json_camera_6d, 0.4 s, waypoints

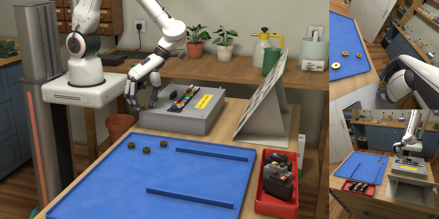R -77 -18 1449, 1 93 37, -94 14 -31, 29, tips 21 41 176, 34 90 178, 9 91 177, -14 58 82, -31 58 74. Base. Camera 599, -2 -93 -36
{"arm": {"position": [-0.077, -0.018, 1.449], "rotation": [0.335, 0.346, -0.876, -0.942, 0.137, -0.306], "gripper": 0.029, "thumb": [0.021, 0.041, 0.176], "index": [0.034, 0.090, 0.178], "middle": [0.009, 0.091, 0.177], "ring": [-0.014, 0.058, 0.082], "little": [-0.031, 0.058, 0.074]}, "base": [0.000, 0.000, 0.000]}

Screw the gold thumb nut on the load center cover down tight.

{"arm": {"position": [-0.077, -0.018, 1.450], "rotation": [0.886, 0.163, -0.433, -0.463, 0.327, -0.824], "gripper": 0.025, "thumb": [0.022, 0.042, 0.176], "index": [0.034, 0.088, 0.178], "middle": [0.009, 0.088, 0.177], "ring": [-0.014, 0.057, 0.094], "little": [-0.030, 0.055, 0.085]}, "base": [0.000, 0.000, 0.000]}
